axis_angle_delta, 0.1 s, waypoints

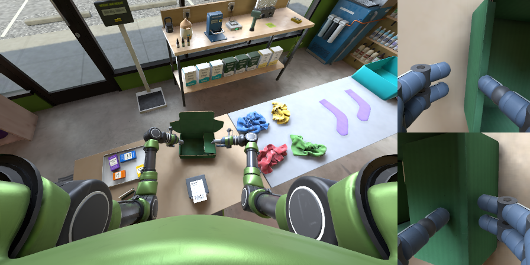R 496 -116 886, 21 61 -76, 8 -79 -61, 29, tips 0 -24 146, 12 22 147, -12 23 146. L 489 152 888, 20 -11 -97, 2 -99 12, 29, tips 0 24 146, 12 -22 147, -12 -23 147. Base. Head 0 60. Camera 97 -1 1735, 50 0 -87, 0 -100 0

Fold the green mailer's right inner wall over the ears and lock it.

right position: 0.0 1.2 -0.5; rotation: -1.00 0.04 0.04 16.9; gripper: 3.0; thumb: 0.0 -0.1 0.0; index: 0.0 0.0 0.0; middle: 0.0 0.0 0.0
left position: -0.1 0.1 -0.7; rotation: 0.58 0.73 -0.37 1.2; gripper: 3.0; thumb: 0.0 0.2 0.1; index: 0.0 0.0 0.0; middle: 0.0 0.0 0.0
base: 0.0 0.0 0.0
head: -0.5 -0.1
